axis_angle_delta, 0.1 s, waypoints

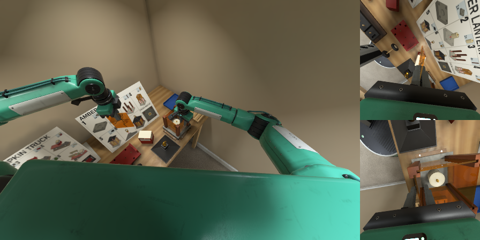R 542 9 131, -1 -1 -100, 58 81 -1, 22. L 432 321 327, 0 0 -100, 98 17 0, 2. Base. Camera 126 6 802, 54 3 -84, 6 -100 0

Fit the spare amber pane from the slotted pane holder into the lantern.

right position: -0.2 0.3 4.8; gripper: 2.6
left position: 0.0 0.0 0.0; gripper: 0.0
base: 0.0 0.0 0.0
